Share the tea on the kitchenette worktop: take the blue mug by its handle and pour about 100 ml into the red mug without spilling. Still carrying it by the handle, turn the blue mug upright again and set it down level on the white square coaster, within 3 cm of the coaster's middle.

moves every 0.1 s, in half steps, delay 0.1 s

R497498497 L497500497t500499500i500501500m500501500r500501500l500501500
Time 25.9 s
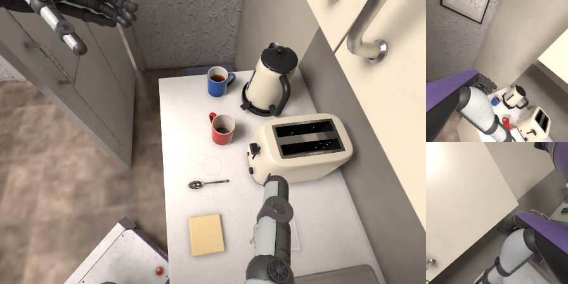C565 R541559251557535575580500440168t526481716i537682718m507683719r478684713l451681680e545503137 L443584367580547462469479407168t526518716i537318718m507317719r478316713l451319680e303642351

R497498497 L500502494503502500500t500491501i500509501m500509500r500509500l500507504
L505510490507504499500t500488501i500514501m500512500r500512500l500508504
L513522484513508500500t500484501i500514500m500512500r500512500
L522534476517512498500t500487500i500512500m500512500r500512500l501507503
L534548466521516497500t500487500i500512500m500512500r500512500l500508504
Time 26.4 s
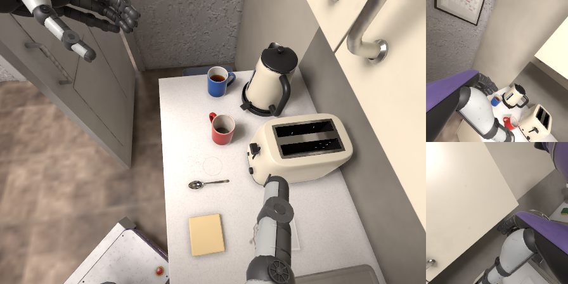C565 R541559251557535575580500440168t526481716i537682718m507683719r478684713l451681680e545503137 L445588365578550462465485408145t527503718i537334719m507330719r478329713l452332686e302643350

L549562455523518499500t500487500i500513500m500512500r500512500l500513504
L565564452523520499500t500486500i500512500m500512500r500512500l499512503
L576562453518518500500t500488500i500512500m500512500r500512500l500510502
L582558461514516501500t500489500i500512500m500512500r500512500l500513500
L588552467508516501500t500490500i500512500m500512500r500512500l500512500
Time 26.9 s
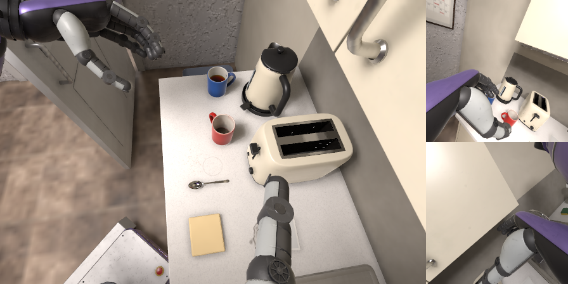C565 R541559251557535574580500439168t526481716i537682718m507683719r478684713l451681680e545503137 L461605354570559459448503415106t527483718i537353719m507349719r478349713l452349691e306652345

L593548476506516500500t500490500i500512500m500512500r500512500l500511500
L596546483506516498500t500491500i500512500m500512500r500512500l500512500
L600544493507518496500t500491500i500512500m500512500r500512500l500511500
L598544503510520494500t500491500i500505500m500512500r500512500l500504500
L588540516515522490500t500491500i500504500m500505500r500505500l500502500
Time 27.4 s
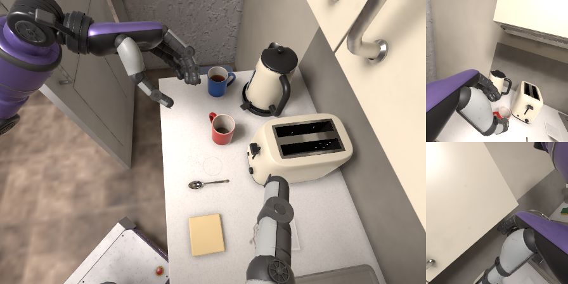C565 R541559250557535574579500439168t526481716i537682718m507683719r478684713l451681680e545502137 L489620350558563448429508430069t527467718i537373719m507371719r478370713l452369691e327653343

L575538523519522489500t500498500i500502500m500504500r500504500
L560534527521522487500t500497500
L550530528521520487500i500502500
L540530529522518489500t500489498i500506499m500504499
L533530529525518489500t500497500i500502500m500501500
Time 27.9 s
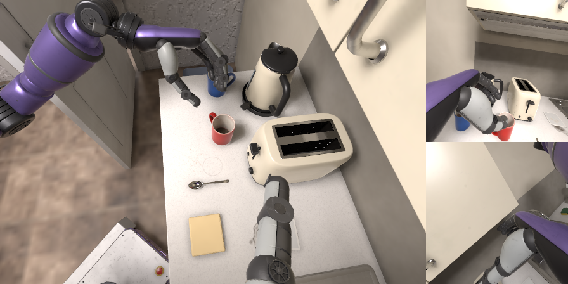C565 R541559251557535574579500439168t526481716i537682718m507683719r478684713l451681680e545503137 L504630357547569444413524457058t527460717i537377719m507375719r478374713l452370691e341648343

L529526528525518489500t500501500i500498500
L525526526525518489500
L522524526525520489500m500499500
L518524527526520491500
L515520524525520492500
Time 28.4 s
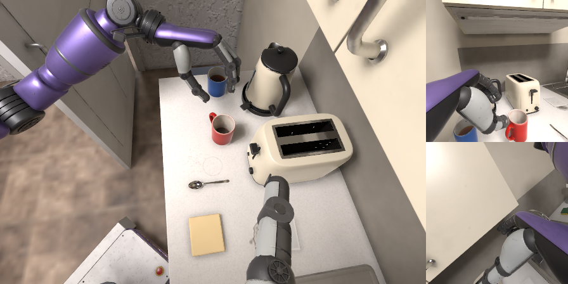C565 R541559251557535574579500439168t526481716i537682718m507683719r478684713l451681680e545503137 L511638365541576450409539486060t526461717i537375719m507375719r478374713l452370691e354641343

L511518519523516493500
L510520521517510496500
L508524528511504498500
L506524529506500500500
L504520523503498500500
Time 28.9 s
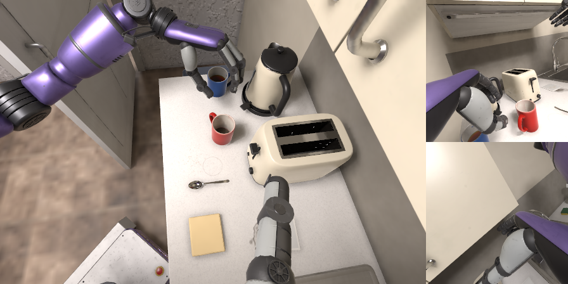C565 R541559251557535574580500439168t526481716i537682718m507683719r478684713l451681680e545503137 L514645372538581455410543502060t526461717i537375719m507375719r478374713l452370691e362634342

L502512511
hold
hold
hold
hold
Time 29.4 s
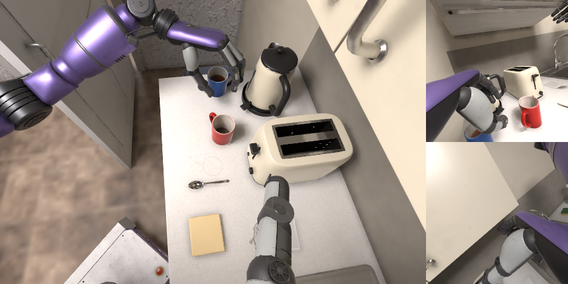C565 R541559250557535575580500439168t526481716i537682718m507683719r478684713l451681680e545503137 L514647374538581456410543501060t526461717i537375719m507375719r478374713l452370691e362634342

hold
hold
L496494498
hold
hold
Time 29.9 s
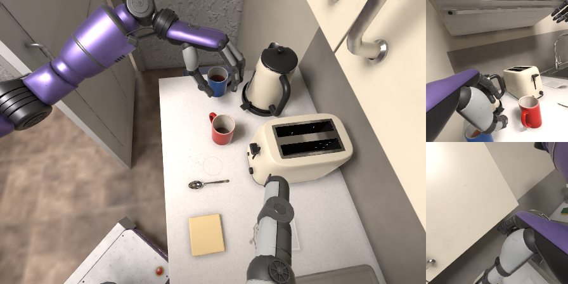C565 R541559251557535575580500439168t526481716i537682718m507683719r478684713l451681680e545503137 L514647374539581456410543501060t526461717i537375719m507375719r478374713l452370691e362634342

hold
L506514495502498499500
L513530491504496499500
L512538490
L505534493
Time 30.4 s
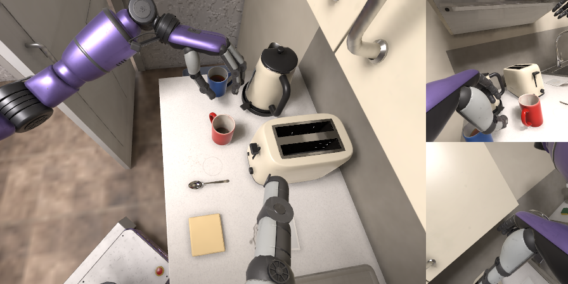C565 R541559251557535574580500439168t526481716i537682718m507683719r478684713l451681680e545503137 L517652373539582458410543501060t526461717i537375719m507375719r478374713l452370691e362637341

L497532497
L496536498
L496536501
L495532504
L494520511
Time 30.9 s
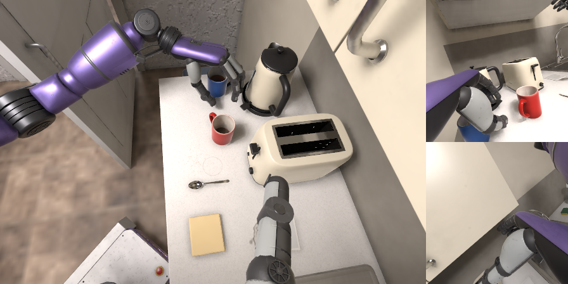C565 R541559251557535575580500439168t526482716i537682718m507683719r478684713l451681680e545503137 L516662374540582458410544501060t526461717i537375719m507375719r478374713l452370691e362641338

L493510517500498500500
L499500517497490503500
L506492513494480505500
L509490513491476508500l499501500
L507488515490476506500
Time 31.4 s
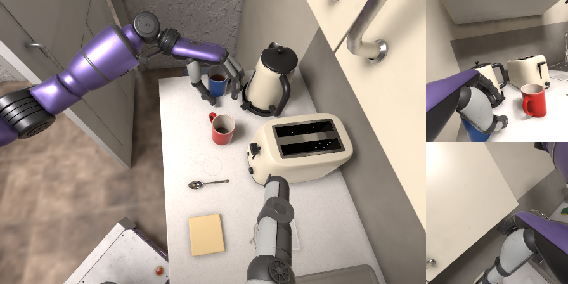C565 R541559251557535575580500439168t526481716i537682718m507683719r478684713l451681680e545503137 L517663378541581459409541491060t526461717i537375719m507375719r478374713l453369691e362641339

L506490516488476505500e503492503
L506490516490474504500e501498502
L504488517490474504500l499502500e502500499
L503490516489474502500
L503490516489474502500
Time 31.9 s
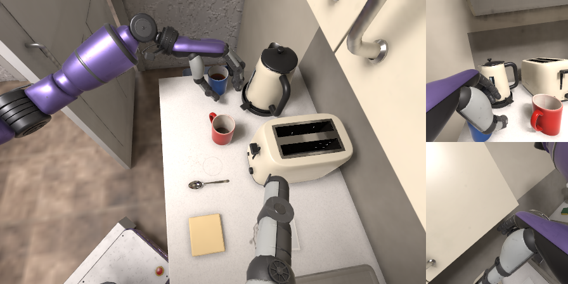C565 R541559251557535575580500440168t526481716i537682718m507683719r478684713l451681680e545503137 L520660383546579460412534467060t526461717i537375719m507375719r478374713l452370691e357643340

L503490516487474503500l499501500
L500488516486474502500
L500488516487476500500
L499490517487476500500
L497490515487474500500
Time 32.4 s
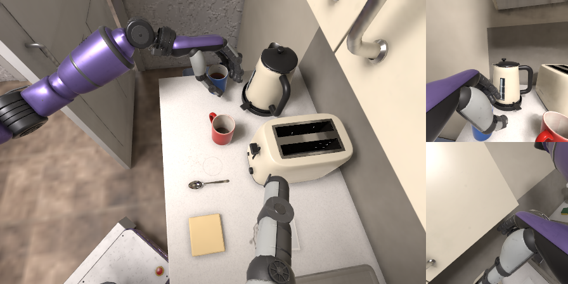C565 R541559251557535575580500440168t526481716i537682718m507683719r478684713l451681680e545503137 L521657388554575462424525441060t526461717i537375719m507375719r478374713l452371691e352646341

L497488515487474500500l499500500
L495488515487474500500
L495488515487474500500
L493490514487474500500
L493490514486474499500
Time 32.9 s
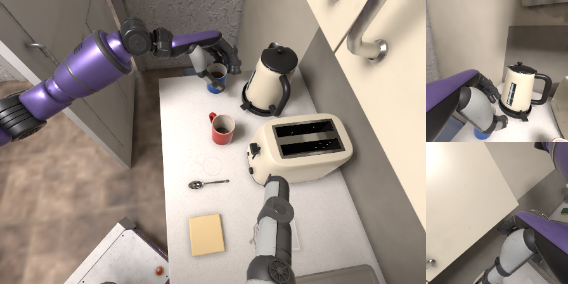C565 R541559251557535575580500439168t526481716i537682718m507683719r478684713l451681680e545503137 L521654394563571468442516420060t526461717i537375719m507375719r478374713l451371691e349650339

L493490514486474499500l500500501
L492492512486474499500
L491492511486474499500l501500500e519504489
L489492512486474496500
L489490512486474496500
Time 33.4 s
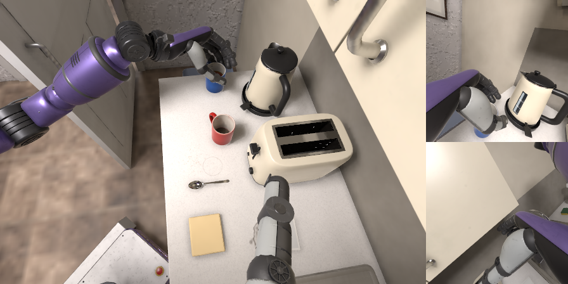C565 R541559251557535575580500439168t526481716i537682718m507683719r478684713l451681680e545503137 L519652399573565477466506406060t526461717i537375719m507375719r478374713l452370691e349655336

L489492509486472496500
L487492509486472496500e519498491
L485492507486472496500e510488502
L484490509486472496500l499501500e514490501
L482492507485472495500e517494498
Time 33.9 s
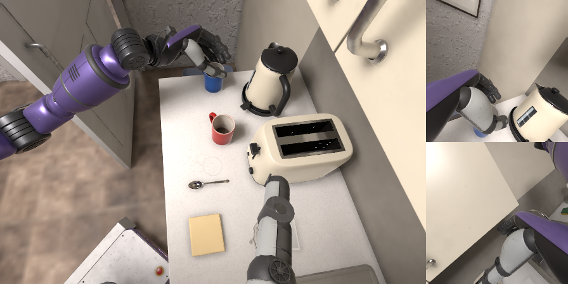C565 R541559251557535575580500440168t526481716i537682718m507683719r478684713l451681680e545503137 L515649404581558491493494400060t526461717i537375719m507375719r478374713l452370691e350658333

L484494506486472493500e514492501
L483494504488470492500e517494496
L480494504486470493500e520492496
L481492503488470492500e518488503
L483492502488470492500e515482508
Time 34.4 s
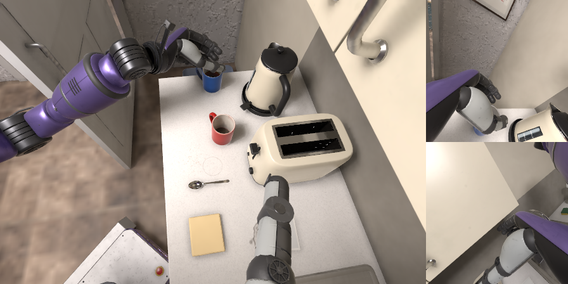C565 R541559251557535574580500439168t526481716i537682718m507683719r478684713l451681680e545503137 L511647407586551508519482403060t526461717i537375719m507375719r478374713l452371691e350660331

L479494500487470490500e517482507
L476492500488472492500e521490497
L471494506493486501500e514488504
L468494515499502511500t500497500i500504500m500504500r500504500e497478518
L447492524501512523500t500489500i500511500m500512500r500512500e475466535
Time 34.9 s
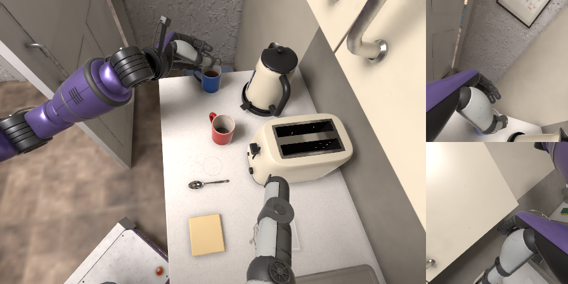C565 R541559250557535575580500439168t526481716i537682718m507683719r478684713l451681680e545503137 L503645410585548523539474411059t526461717i537375719m507376719r478375713l452371691e350658333

L426492521502516530500i500511500r500512500e461462544
L417498508501518531500t500490500i500511500m500511500r500511500e454464542
L421510491501518531500t500498500i500505500m500505500r500505500e458470534
L428520478499516533500t500498500i500504500
L434526472499514533500t500498500
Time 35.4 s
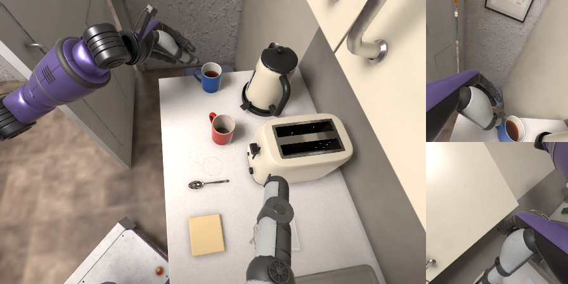C565 R541559251557535575580500440168t526481716i537682718m507683719r478684713l451681680e545503137 L483649410572569514532485407034t527450717i537389719m507390719r478389713l452371691e336652342

L449526475497512527500t500497500
L466522482494510521500t500501500
L482514492496506514500t500495499i500504499m500502499
Lt500498500i501500500m500501500l500504500
Lt500495499i500502500l500512500
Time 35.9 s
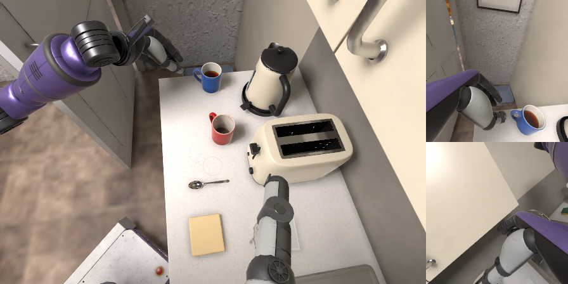C565 R541559251557535575580500440168t526481716i537682718m507683719r478684713l451681680e545503137 L474654407562578509529488405029t527447717i537392719m507391719r478389713l452371691e332650344

Lt501490498i500505499m500503500l500514500
Lt499501500i500499500m500499500
Lt499503501
L499498496
L500498494t500503501
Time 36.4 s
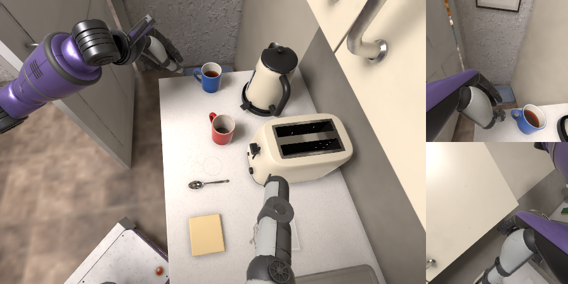C565 R541559251557535575580500439168t526481716i537682718m507683719r478684713l451681680e545503137 L474654407561579508529488405028t526445717i537391719m507390719r478389713l452385691e333649344

hold
hold
hold
L509500492500490500500
L519504486500480500500
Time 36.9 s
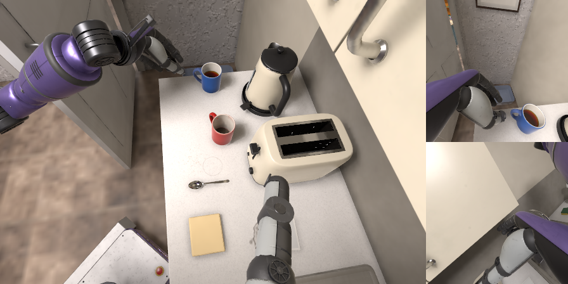C565 R541559251557535575580500440168t526481716i537682718m507683719r478684713l451681680e545503137 L475654406561579509531487406030t526446718i537390719m507390719r478389713l452386691e334650344

L530512482500478500500e568496484
L534520487500480500500
L531526497
L530528501500496500500
L524526503
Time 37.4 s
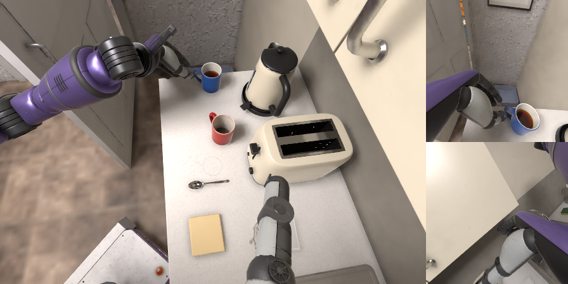C565 R541559251557535574580500439168t526481716i537682718m507683719r478684713l451681680e545503137 L483661405559579517544487411030t526446718i537390719m507390719r478389713l452386691e346650340

L520524501
L514516501
L508510501t500496500i500503500m500504500r500504500l500505500
L507502499t500495500i500504500m500505500r500505500
L504498499t500495500i500504500r500505500l500506500
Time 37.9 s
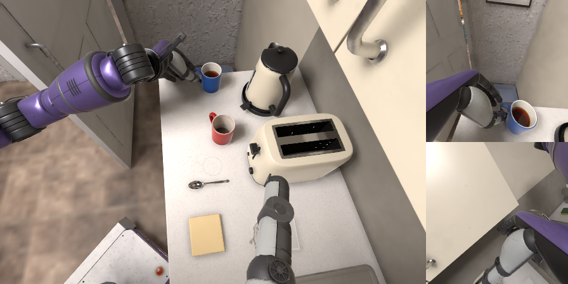C565 R541559251557535575580500439168t526481716i537682718m507683719r478684713l451681680e545503137 L487665406559579517543487411024t527443718i537393719m507393719r478392713l452389691e349651338

L503496497t500496500i500504500m500505500r500505500l500506500
L503498497t500496500i500504500m500505500r500505500l500505500
L504498499t500496500i500504500m500505500r500505500l500506500
L504496499t500496500i500504500m500505500r500505500l500506500
L504496499t500496500i500504500m500505500r500505500l500506500
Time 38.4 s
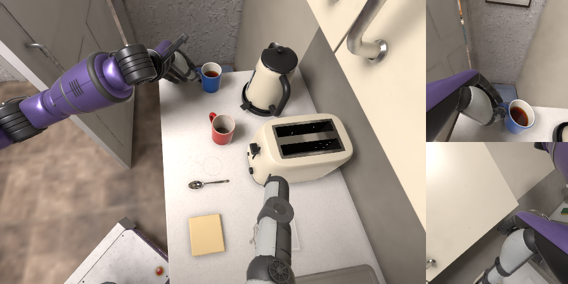C565 R541559251557535575580500439168t526481716i537682718m507683719r478684713l451681680e545503137 L489665406559579517543487411012t527437718i537399719m507400719r478399713l451398691e350651338

L504496499t499496500i500505500m500505500r500505500l500506500
L504498499t499496500i500505500m500505500r500505500
L503498497t500501500i500505500m500505500r500505500
Li500505500m500504500
L500496497t501499500i499500500m500501500r500504500l500503500
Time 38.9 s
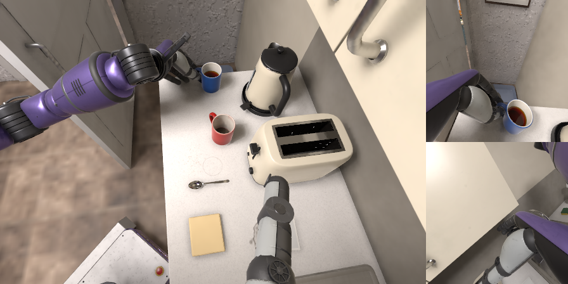C565 R541559251557535575580500439168t526481716i537682718m507683719r478684713l451681680e545503137 L490665406559579517544487411002t526435718i537406720m507407720r478407713l452404691e351651338

L500494497t502484495i499505497m500502498
L500492497t503470490i499512495m500505497e513488502
L499488498t503468488i499515494m501508496
L497482500t502469488i499516494m501511495
L496476498t502469487i498517493m501512494
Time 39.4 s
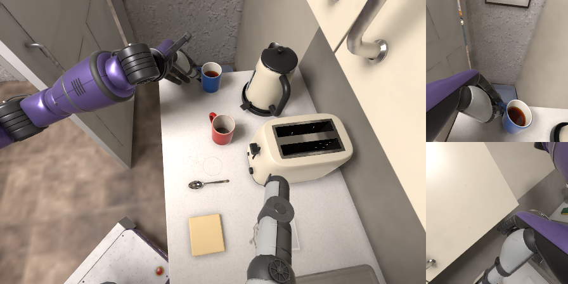C565 R541559251557535575580500439168t526481716i537682718m507683719r478684713l451681680e545503137 L490664406559579518544487411000t527427716i537408718m507405720r478410713l452407691e351649339

L497468497m501513494
L500462497
L499456498i499516493
L497460497
L497468497
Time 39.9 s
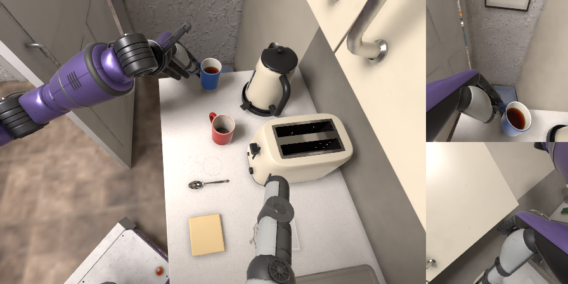C565 R541559251557535575580500439168t526481716i537682718m507683719r478684713l451681680e545503137 L490655406559579518544488411000t526427716i537409718m507405719r478410713l452407691e354646340

hold
hold
hold
L503484492500504497500
L511474485499508496500e510488502
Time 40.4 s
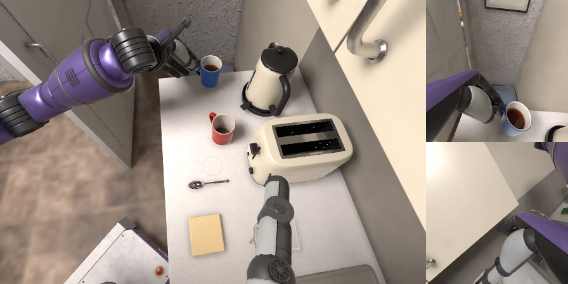C565 R541559251557535575580500439168t526481716i537682718m507683719r478684713l451681680e545503137 L490654406559579517543488410000t526427716i537409718m507405719r478410713l452407691e354645340

L517462474499514496500e512482505
L522458468502518499500t502471488i499515494m501514493e514482504
L523456459507522505500e518476506
L520456453512524511500e519472507
L519458449516524513500e517474507
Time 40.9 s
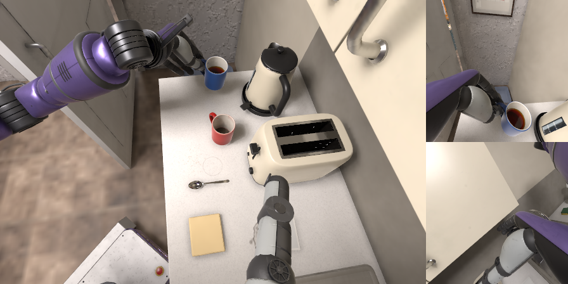C565 R541559251557535575580500439168t526481716i537682718m507683719r478684713l451681680e545503137 L496646398558580511529492405000t527427716i537409718m507405719r478410713l452407691e355641342

L517462449519524513500
L514466449519522513500
L512468447518522511500
L514470446518522511500
L514472446519522510500
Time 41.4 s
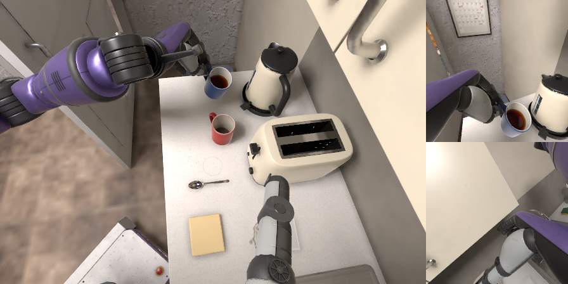C565 R541559251557535574580500439168t526481716i537682718m507683719r478684713l451681680e545503137 L500637384548586517507516401000t526427716i537409718m507405719r478410713l452407691e358634344

L513472444521522509500e505480506
L513472441521524509500
L512470440521524509500
L512472440518522508500
L511478451515518505500
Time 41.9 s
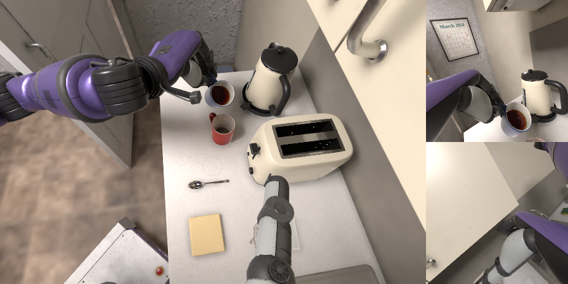C565 R541559251557535575580500439168t526481716i537682718m507683719r478684713l451681680e545503137 L504631371543586526487535407000t526427716i537409718m507405719r478410713l452407691e358630346

L508480464510512502500
L501488480503508500500
hold
Lt501472488
hold
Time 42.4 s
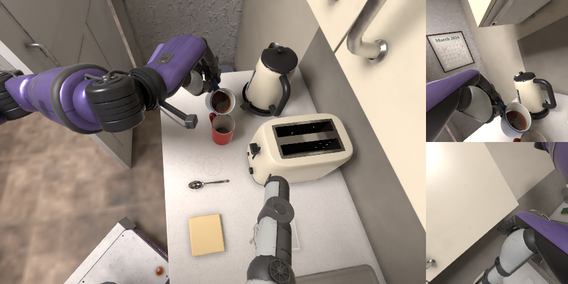C565 R541559251557535575580500440168t526481716i537682718m507683719r478684713l451681680e545503137 L506629365543585530479541412000t526427716i537409718m507405719r478410713l452407691e359628346

hold
hold
hold
hold
hold
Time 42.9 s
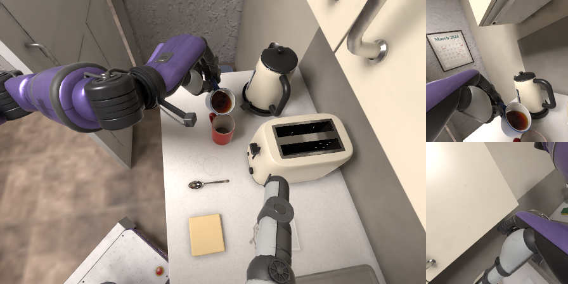C565 R541559251557535575580500439168t526481716i537682718m507683719r478684713l451681680e545503137 L505629365543585529479541411000t526427716i537409718m507405719r478410713l452407691e358628346

hold
hold
hold
hold
hold
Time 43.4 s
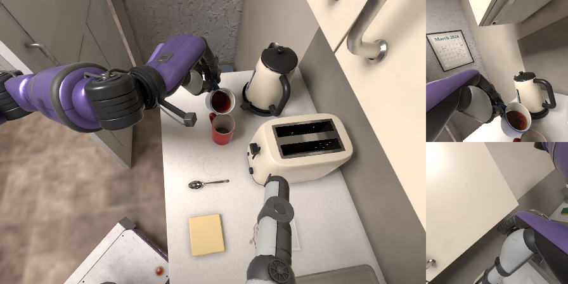C565 R541559251557535575580500439168t526481716i537682718m507683719r478684713l451681680e545503137 L505629365543585529479541411000t526427716i537409718m507405719r478410713l452407691e358628346

hold
hold
hold
Lt500472489m501515493
hold
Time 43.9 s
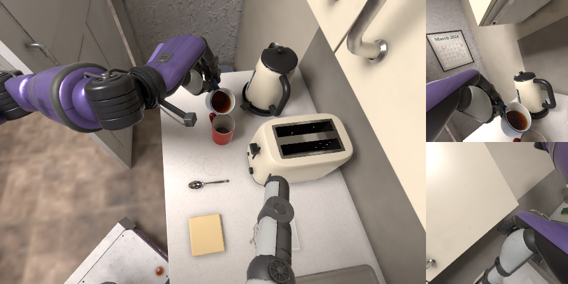C565 R541559251557535575580500439168t526481716i537682718m507683719r478684713l451681680e545503137 L505629365543585529479541411000t526427716i537409718m507405719r478410713l452407691e358628346

hold
hold
hold
hold
hold
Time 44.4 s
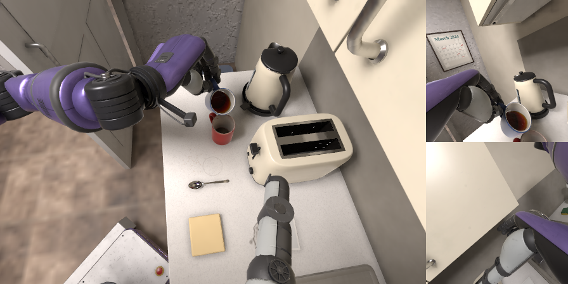C565 R541559251557535575580500439168t526481716i537682718m507683719r478684713l451681680e545503137 L506629365543585529479541411000t526427716i537409718m506405719r478410713l452407691e358628346

hold
hold
hold
hold
hold
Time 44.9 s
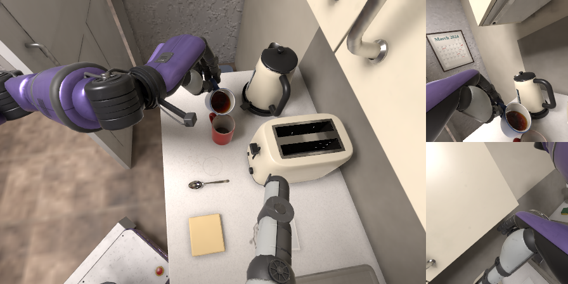C565 R541559251557535575580500439168t526481716i537682718m507683719r478684713l451681680e545503137 L506629365543585529479541411000t526427716i537409718m506405719r478410713l452407691e358628346

L499496490508498501500
L501498483521496503500t500473489
L503498473532496504500e522492492
L505496472536496506500e525488492
L505496475538498507500e525488492
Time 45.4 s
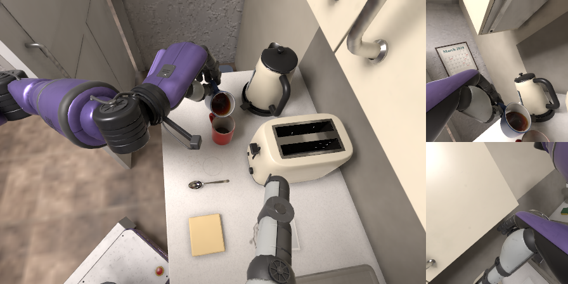C565 R541559251557535574580500439168t526481716i537682718m507683719r478684713l451681680e545503137 L506629363540580545480556419000t525427716i537410718m506405719r478410713l452407691e360627346

L503500482535500510500e520490493
L502500490521500509500
L499500498
L497496500500502500500m502515492
L498494494501502502500
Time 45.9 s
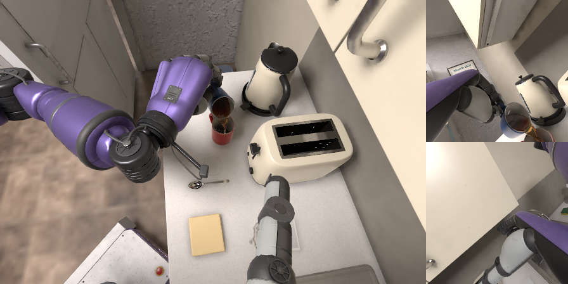C565 R541559251557535575580500439168t526481716i537682718m507683719r478684713l451681680e545502137 L506629362535570562477571433000t525427716i537410718m506406719r478410713l452407691e364625345

L498494491504502502500
L501494492504500502500
L499496493504500502500
L499494493504500502500
L499494493506500500500
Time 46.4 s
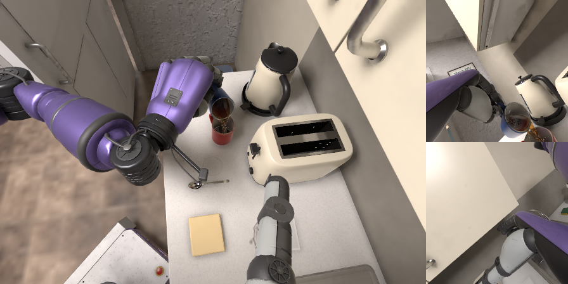C565 R541559251557535575580500439168t526481716i537682718m507683719r478684713l451681680e545502137 L507629361534568565475573437000t525427716i537410718m506406719r478410713l452407691e365624345

L499494493
L499496493504500502500
L499494493504500502500
L499494493506500500500
L499494493506500500500
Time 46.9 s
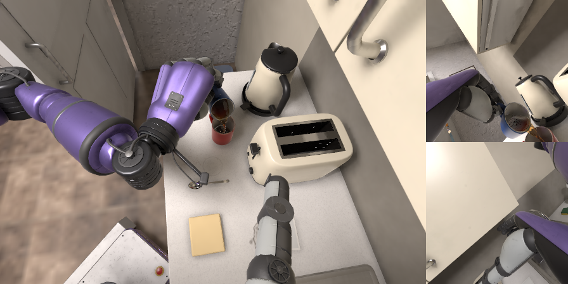C565 R541559251557535575580500439168t526481716i537682718m507683719r478684713l451681680e545502137 L507628360533565568474576440000t525427716i537410718m506406719r478410713l452407691e366624344

L499496493504500502500
L500496494504500502500
L499496493506502500500
L499496493506502500500
L499496493504500502500
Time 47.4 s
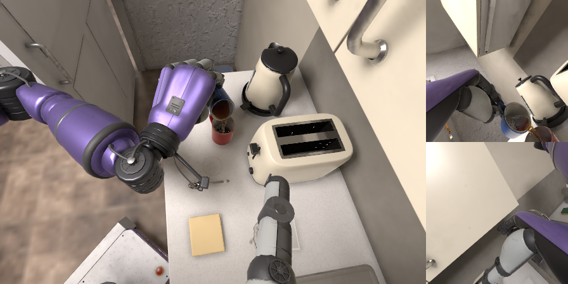C565 R541559251557535575580500439168t526481716i537682718m507683719r478684713l451681680e545502137 L507628359533562571473578444000t525427716i537410718m506406719r478410713l452407691e366623344

L501494492504500502500
L501494492507500502500e507496499
L499494493e507496499
L498496494504500502500
L499494493504500502500
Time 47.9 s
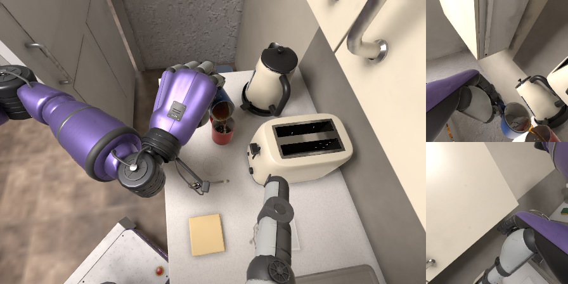C565 R541559251557535575580500439168t526481716i537682718m507683719r478684713l451681680e545503137 L508628358531559575472581448000t525427716i537410718m506406719r478410713l452407691e368622344

L499494490507500502500t499474490m502516492
hold
L499496498490500498500
L495494507476500494500
L492492515468500491500
